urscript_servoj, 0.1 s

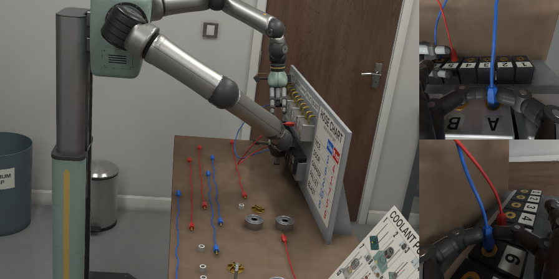R joints 64 12 -104 49 -9 32 55, 650 99 82, 14 86 -49, 1 49 87, 8, tips 0 -15 127, 23 78 145, 0 10 130, -23 86 142. L joints 103 29 -120 75 -63 14 41, 657 227 220, 12 -5 -99, 13 99 -4, 8, tips 0 17 128, 23 -77 145, 0 -9 130, -23 -88 140. Torso joints 890. Base. Camera 211 -1856 818, 8 94 -34, 99 -5 9
servoj([1.1090, 0.2158, -1.8142, 0.8484, -0.1645, 0.5636, 0.9607]) # right
rq_move(240) # right
set_thumb([0.000, -0.015, 0.127]) # right
set_index([0.023, 0.078, 0.145]) # right
set_middle([0.000, 0.010, 0.130]) # right
set_ring([-0.023, 0.086, 0.142]) # right
servoj([1.7903, 0.5008, -2.0907, 1.3065, -1.0970, 0.2422, 0.7091]) # left
rq_move(240) # left
set_thumb([0.000, 0.017, 0.128]) # left
set_index([0.023, -0.077, 0.145]) # left
set_middle([0.000, -0.009, 0.130]) # left
set_ring([-0.023, -0.088, 0.140]) # left
set_torso([0.890])
set_base([0.000, 0.000, 0.0000])

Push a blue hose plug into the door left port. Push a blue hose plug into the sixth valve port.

servoj([1.1101, 0.2063, -1.8152, 0.8225, -0.1646, 0.5788, 0.9612]) # right
rq_move(255) # right
set_thumb([0.000, 0.001, 0.115]) # right
set_index([0.023, 0.078, 0.146]) # right
set_middle([0.000, -0.012, 0.116]) # right
set_ring([-0.023, 0.088, 0.140]) # right
servoj([1.7890, 0.4786, -2.0918, 1.2696, -1.0912, 0.2569, 0.6896]) # left
rq_move(255) # left
set_thumb([0.000, 0.000, 0.118]) # left
set_middle([0.000, 0.014, 0.111]) # left
set_ring([-0.023, -0.088, 0.141]) # left
